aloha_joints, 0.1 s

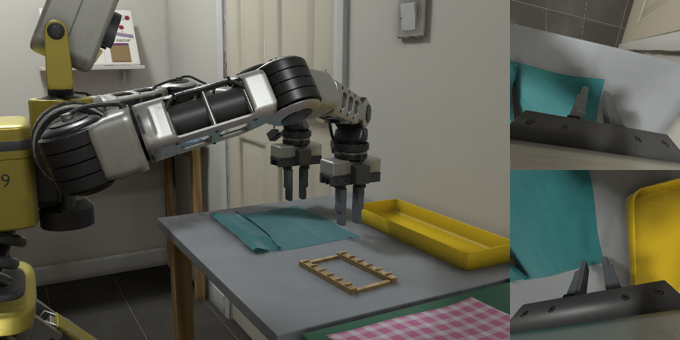R joints 107 9 -120 59 -61 77 -50, 558 -78 37, -1 0 -100, 100 2 -1, 25. L joints 98 24 -100 68 99 -87 -46, 551 145 36, -1 0 -100, 100 2 -1, 25. Torso joints 233. Base. Camera -8 -978 347, 37 91 -20, 93 -38 -1
[1.703, 0.418, -1.746, 1.179, 1.732, -1.515, -0.805, 0.23, 1.865, 0.162, -2.097, 1.029, -1.060, 1.346, -0.867, 0.23, 0.233, 0.000, 0.000, 0.000]

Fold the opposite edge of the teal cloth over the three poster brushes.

[1.695, 0.407, -1.745, 1.153, 1.724, -1.507, -0.818, 0.23, 1.849, 0.148, -2.097, 0.993, -1.066, 1.344, -0.882, 0.23, 0.233, 0.000, 0.000, 0.000]
